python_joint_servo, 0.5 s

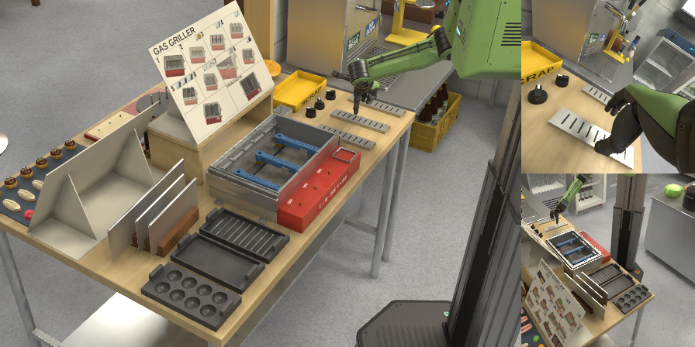R joints -14 37 80 -85 126, 247 -543 891, 4 -11 -99, -52 -85 8, 60, tips 15 9 124, 24 84 125, 7 84 126, -10 40 66. Torso joints 931. Base. Camera 562 1343 2008, 1 -80 -60, -100 -1 0
arm.servo_j([-0.251, 0.651, 1.391, -1.481, 2.201])
arm.gripper.move(0.060)
arm.move_thumb(0.015, 0.009, 0.124)
arm.move_index(0.024, 0.084, 0.125)
arm.move_middle(0.007, 0.084, 0.126)
arm.move_ring(-0.010, 0.040, 0.066)
torso.move(0.931)
base.move(0.000, 0.000, 0.000)

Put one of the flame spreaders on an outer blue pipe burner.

arm.servo_j([-0.157, 0.584, 1.141, -1.286, 2.157])
arm.gripper.move(0.040)
arm.move_thumb(0.015, 0.023, 0.124)
arm.move_index(0.024, 0.072, 0.125)
arm.move_middle(0.007, 0.072, 0.126)
